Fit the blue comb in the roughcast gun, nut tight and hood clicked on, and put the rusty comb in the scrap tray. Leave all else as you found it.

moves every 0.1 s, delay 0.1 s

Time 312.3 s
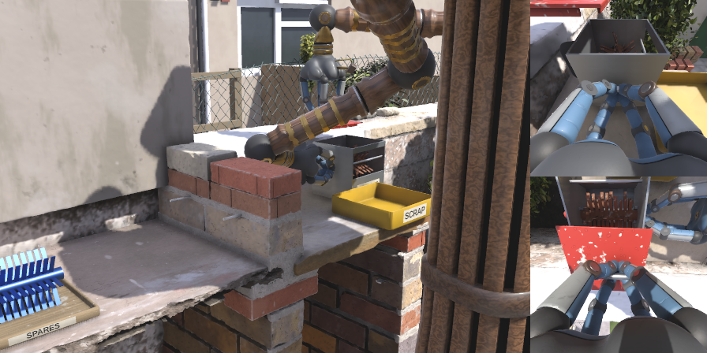C515 R536565672501600499400501501002t500490680i507501682m499511680r491500680e642498662 L540600641566535566567434468001t500512678i513499677m501491678r491500678e582523581

R465499536e459493499 Lt500485491i481501488m499522485r521500485
R465499536e457493497
R466499536502501501500e455494495 Lt500484490i479501486m499523484r523500484
R466500535e454494492
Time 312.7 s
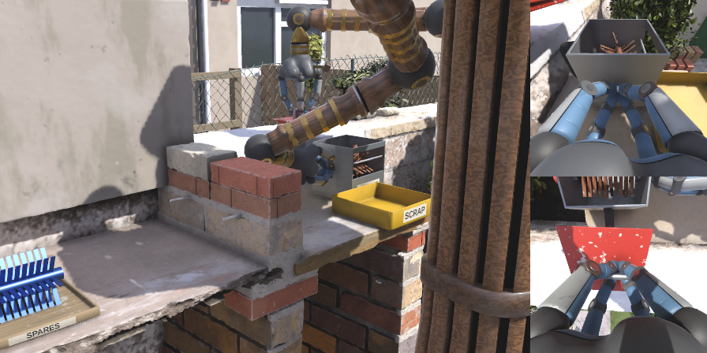C515 R519565691501600498400501502002t500490680i507501682m499511680r491500680e618494661 L540600641566535566567434468002t500512678i513499677m501490678r491500678e582523581

R474509527e461499491
R487521513e477506493
R497526503 Lt500485491i481501488m499522486r521500486
R500521500 Lt500483489i478501485m499525483r524500483
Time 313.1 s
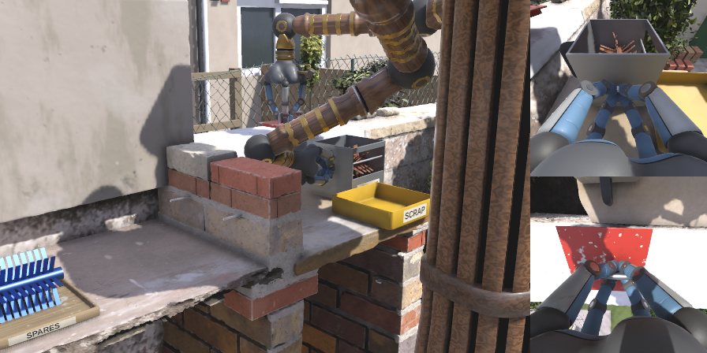C515 R511573699500600499400500503002t500490680i507501682m499511680r491500680e607495658 L540600641566535566567434467002t500512678i513499677m501490678r491500678e582523581

R500514499 Lt500482488i476501484m499526481r526500481
R500510498 Lt500481488i475501483m499528480r527500480
R500506498
hold
